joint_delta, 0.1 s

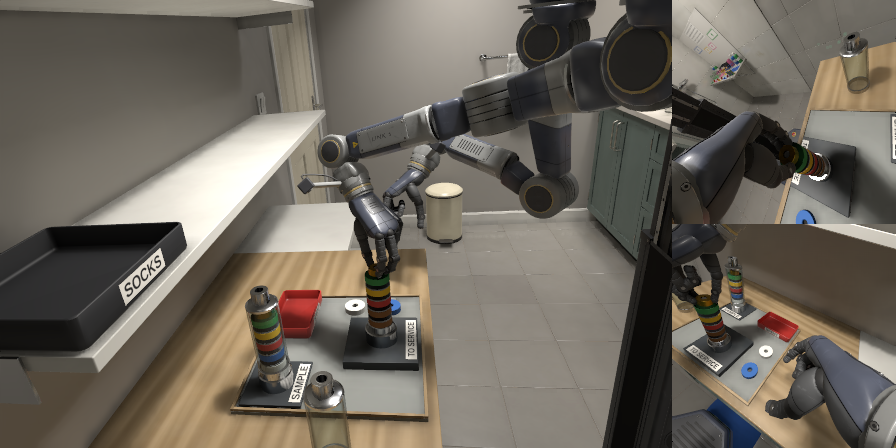R joints 37 0 4 103 43 -94 -38, 375 -267 180, -9 41 -91, 98 21 0, 44, tips 15 7 125, 16 87 126, 6 44 74, -10 40 66, -21 39 60. L joints -60 73 95 40 -101 -106 152, 425 -28 204, 1 0 -100, 69 -73 0, 24, tips 13 -28 124, 24 -66 126, 6 -66 125, -10 -43 56, -22 -42 51. Torso joints 755. Base. Camera 346 735 632, 18 -90 -40, -98 -15 -10

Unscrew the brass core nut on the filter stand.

R500500500499500500499500t500500500i500500500m501500500r500500500l500500499 L522505512486513489546487t500501500i500499500m500499500r500500500l500500500 B500500500
